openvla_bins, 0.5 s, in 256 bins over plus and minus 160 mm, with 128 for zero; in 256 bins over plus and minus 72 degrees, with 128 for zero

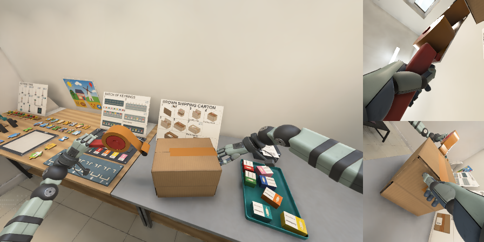R 205 188 538, -10 83 54, -97 -20 13, 0, tips 54 80 67, 19 68 88, 4 71 93, -11 66 89. L -381 62 547, 32 -62 72, -58 47 67, 0, tips 49 -52 87, 17 -29 91, 3 -21 66, -7 -17 63. Base. Head 17 32. Camera 587, 0 -85 -53

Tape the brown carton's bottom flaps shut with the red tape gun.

120 132 131 128 128 128 0 128 128 128 128 128 128 128 128 128 128 128 128 126 134 131 128 129 126 0 128 128 128 128 128 128 128 128 128 128 128 128 128 128 128 128 128
